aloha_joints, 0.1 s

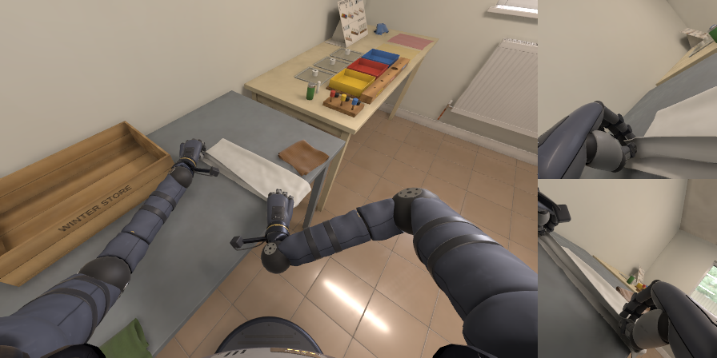R joints 62 15 -116 104 -19 -100 116, 511 -18 25, 64 -5 -77, 76 -6 64, 0, tips 16 46 121, 21 58 125, 4 56 124, -12 54 122, -28 57 109. L joints 31 22 -28 66 -24 -19 58, 751 265 26, 64 2 -77, -77 -2 -64, 0, tips 16 -41 123, 21 -56 125, 4 -56 124, -13 -55 122, -28 -57 109. Torso joints 697. Base. Head 0 50. Camera 127 0 604, 64 0 -77, 0 -100 0
[0.537, 0.382, -0.484, 1.151, -0.417, -0.323, 1.007, 0.00, 0.016, -0.041, 0.123, 0.021, -0.056, 0.125, 0.004, -0.056, 0.124, -0.013, -0.055, 0.122, -0.028, -0.057, 0.109, 1.079, 0.270, -2.032, 1.809, -0.327, -1.746, 2.030, 0.00, 0.016, 0.046, 0.121, 0.021, 0.058, 0.125, 0.004, 0.056, 0.124, -0.012, 0.054, 0.122, -0.028, 0.057, 0.109, 0.697, 0.000, 0.000, 0.000, 0.001, 0.873]

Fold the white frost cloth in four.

[0.605, 0.468, -0.635, 1.189, -0.187, -0.447, 0.946, 0.17, 0.015, -0.031, 0.125, 0.021, -0.063, 0.126, 0.004, -0.063, 0.125, -0.013, -0.063, 0.122, -0.028, -0.064, 0.109, 1.089, 0.294, -1.978, 1.853, -0.226, -1.705, 1.986, 0.16, 0.015, 0.031, 0.124, 0.021, 0.062, 0.125, 0.004, 0.062, 0.125, -0.012, 0.063, 0.122, -0.028, 0.063, 0.109, 0.697, 0.000, 0.000, 0.000, 0.001, 0.873]
